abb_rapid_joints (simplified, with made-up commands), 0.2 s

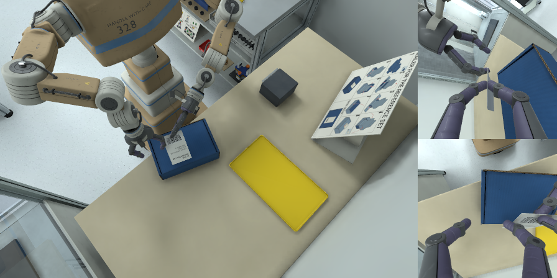R joints 118 33 -120 93 -67 12 79, 482 -288 966, 19 2 -98, 34 94 9, 60, tips 0 -39 146, 0 38 147. L joints 72 1 -90 67 -12 4 93, 489 -193 976, 26 -92 -30, -44 17 -88, 0, tips 0 6 145, 0 -6 146. Torso joints 489. Base. Camera 855 -338 1860, -28 24 -93, 68 74 -1
T_ROB_R: MoveAbsJ [117.9,32.9,-120.1,92.6,-66.8,12.3,79.2], v10, fine, tool0;
T_ROB_R: g_MoveTo 59.8;
T_ROB_R: Set_thumb [0.0,-38.6,146.2];
T_ROB_R: Set_index [0.0,37.8,146.7];
T_ROB_L: MoveAbsJ [72.2,1.3,-89.9,67.1,-11.6,3.6,92.5], v10, fine, tool0;
T_ROB_L: g_MoveTo 0.0;
T_ROB_L: Set_thumb [0.0,6.5,144.9];
T_ROB_L: Set_index [0.0,-5.5,145.8];
Set_torso [489.1];
Set_base [0.0,0.0,0.0];

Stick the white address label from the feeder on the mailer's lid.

T_ROB_R: MoveAbsJ [117.9,32.9,-120.1,92.5,-66.8,12.4,79.1], v20, fine, tool0;
T_ROB_R: g_MoveTo 59.7;
T_ROB_R: Set_thumb [0.0,-38.8,146.4];
T_ROB_R: Set_index [0.0,37.7,146.8];
T_ROB_L: MoveAbsJ [72.2,1.5,-89.8,67.4,-11.5,3.3,92.5], v20, fine, tool0;
T_ROB_L: Set_thumb [0.0,1.0,142.4];
T_ROB_L: Set_index [0.0,4.0,141.8];
Set_base [-0.1,0.0,0.0];
